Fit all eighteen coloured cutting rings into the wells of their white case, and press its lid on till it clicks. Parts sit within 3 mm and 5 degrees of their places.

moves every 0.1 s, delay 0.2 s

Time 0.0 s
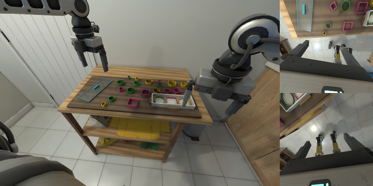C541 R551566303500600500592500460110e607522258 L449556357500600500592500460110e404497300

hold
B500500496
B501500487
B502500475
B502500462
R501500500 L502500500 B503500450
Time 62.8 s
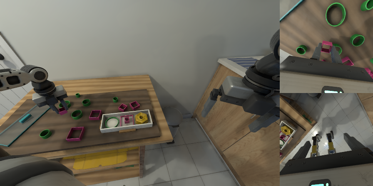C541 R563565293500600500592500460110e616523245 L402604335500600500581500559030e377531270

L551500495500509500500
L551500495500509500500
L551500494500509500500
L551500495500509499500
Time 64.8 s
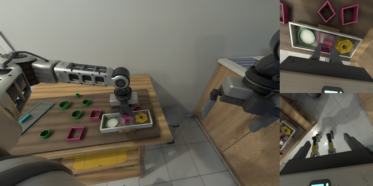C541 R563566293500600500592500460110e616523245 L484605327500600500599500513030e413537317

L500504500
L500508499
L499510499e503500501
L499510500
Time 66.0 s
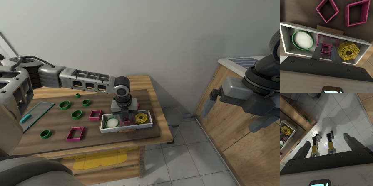C541 R563566293500600500592500460110e616523245 L483614327500600500599500513030e414540318

hold
hold
hold
hold
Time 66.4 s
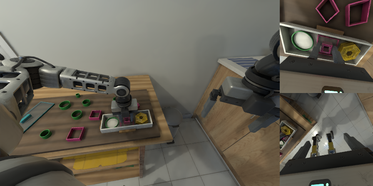C541 R563566293500600500592500460110e616523245 L483615327500600500599500513040e414540318

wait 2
L500487500
L500476501500501500500
L497479509500507500500
L494490518500513500510
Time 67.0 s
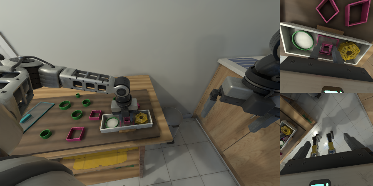C541 R563566293500600500592500460110e616523245 L483613327500600500599500513038e414539317

L492497522500517500500
L492499522500518500500
L493500522500519500500
L493500522500519500500
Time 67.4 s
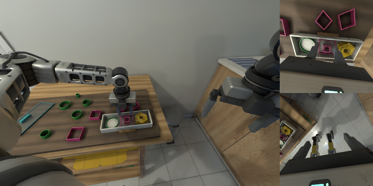C541 R563566293500600500592500460110e616523245 L481607333500600500600500497048e412537317

L493501521500519500500
L492502521500519500500
L493503520501517500500e503496502
L494503518501515500500e503497502
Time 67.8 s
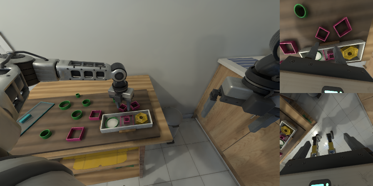C541 R563566293500600500592500460110e616523245 L478607342500600500595500470048e412537317

L496505511500509500500
L498507504
L500505501
hold
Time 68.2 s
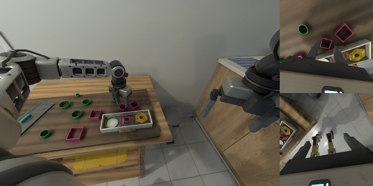C541 R563566293500600500592500460110e616523245 L476608349500600500587500450048e413536317

hold
hold
L500505500
L500511500
L500515499
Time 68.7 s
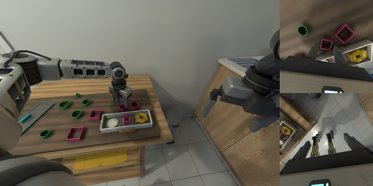C541 R563565293500600500592500460110e616523245 L476609349500600500587500450048e413537317

L500515500
L500510500
hold
hold
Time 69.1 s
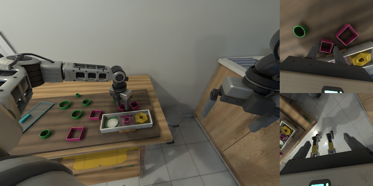C541 R563565293500600500592500460110e616523245 L476615349500600500587500451048e414539318

L500500500500501500485
hold
hold
hold
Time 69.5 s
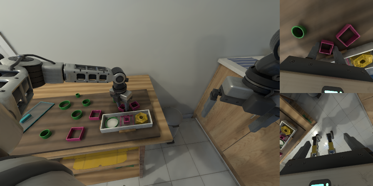C541 R563565293500600500592500460110e616523245 L476616349500600500587500450037e414539318

L500498500500500500495
L500486500
L500474499500498500500
L502473493501493500500
L505478487500487501500
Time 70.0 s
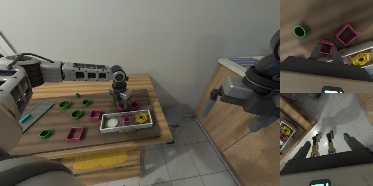C541 R563565293500600500592500460110e616523245 L476612349500600500587500450037e414538318

L507485482500483501500
L508490479500481500500
L508495477500481499500e498496499
L508498477499481500500
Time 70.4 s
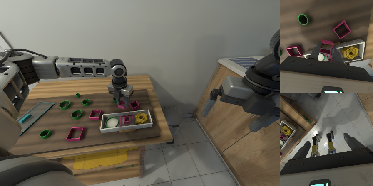C541 R563566293500600500592500460110e616523245 L478604343499600501595501468037e412535317

L508500477499480500500
L508501476500481500500
L507501477500483500500
L507501480500486500500
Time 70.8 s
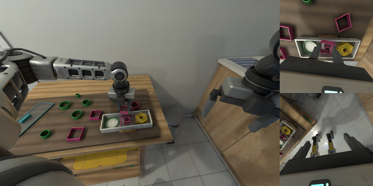C541 R563566293500600500592500460110e616523245 L481603333500600500600500497037e412535317

L505502488500491500500
L502504496
L500505500
L499504500
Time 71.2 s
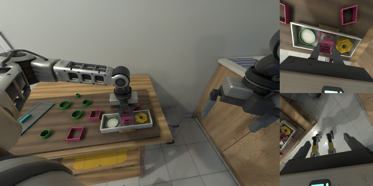C541 R563566293500600500592500460110e616523245 L484604327500600501599500514037e413536317

L500502500
L500501500
hold
hold
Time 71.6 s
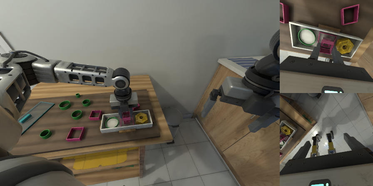C541 R563566293500600500592500460110e616523245 L484605327500600500599500513037e413536317

L499504500
L499508501
L499510501
L500509500
L500510500
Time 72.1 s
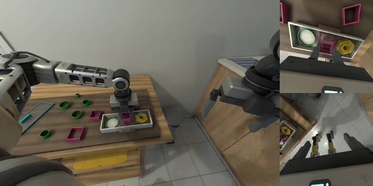C541 R563566293500600500592500460110e616523245 L483607327500600500599500514037e413537317

L500511500
L501511500
L501510500
L500507500
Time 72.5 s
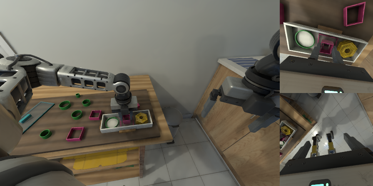C541 R563566293500600500592500460110e616523245 L483611327500600500599500514037e414539318

L500504500500500500510
L500501500500500500508
L500501500
hold
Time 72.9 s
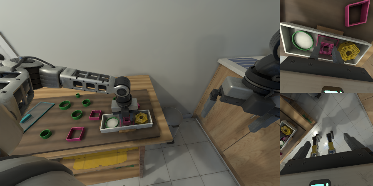C541 R563566293500600500592500460110e616523245 L483614327500600500599500513042e414540318

hold
hold
L500487500
L501476502500499500500e497488500
L505479514500494500500e503490503
